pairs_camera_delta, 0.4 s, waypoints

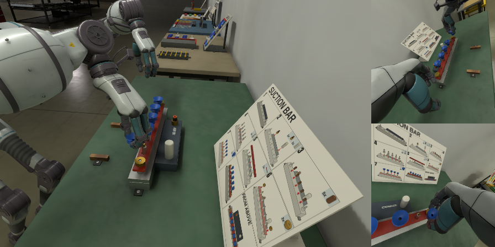R -143 35 570, -6 84 54, 69 43 -58, 28, tips 21 33 153, 34 80 155, 9 83 154. L -178 -233 917, -5 83 55, -66 -44 61, 50, tips 22 -23 153, 34 -93 154, 9 -93 154. Base. Camera 497, 5 -84 -54

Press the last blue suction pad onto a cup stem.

R: position x=+24 y=-6 z=+21 rotation rx=+0.1 ry=-2.6 rz=-1.8 grip=-16 thumb thumb_x=+2 thumb_y=+18 thumb_z=-5 index index_x=-2 index_y=-10 index_z=-3 middle middle_x=-1 middle_y=-8 middle_z=-3 | L: position x=+0 y=+0 z=-1 rotation rx=-0.1 ry=+0.0 rz=+0.0 grip=-1 thumb thumb_x=-1 thumb_y=+0 thumb_z=+0 index index_x=+0 index_y=+0 index_z=+0 middle middle_x=+0 middle_y=+0 middle_z=+0 | base forward=+0 left=+0 turn_left=+0.0
